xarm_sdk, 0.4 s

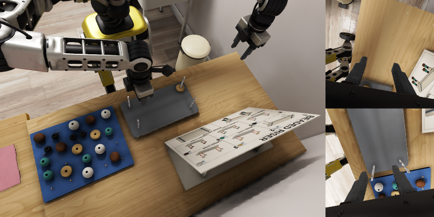R 398 -59 146, 0 0 -100, 100 -1 0, 51. L 377 371 176, 0 0 -100, 100 4 0, 53. Base. Camera 682 -173 740, -32 26 -91, 42 90 11
right.set_servo_cartesian([398.4, -59.3, 145.8, 179.8, -0.2, 89.5])
right.set_gripper_position(394)
left.set_servo_cartesian([376.9, 370.8, 175.8, -180.0, 0.1, 92.4])
left.set_gripper_position(406)
base.move(0.0, 0.0, 0.0)

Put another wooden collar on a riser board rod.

right.set_servo_cartesian([411.4, -151.0, 118.8, 180.0, 0.1, 89.5])
left.set_servo_cartesian([376.8, 370.5, 175.6, -179.9, 0.0, 92.4])
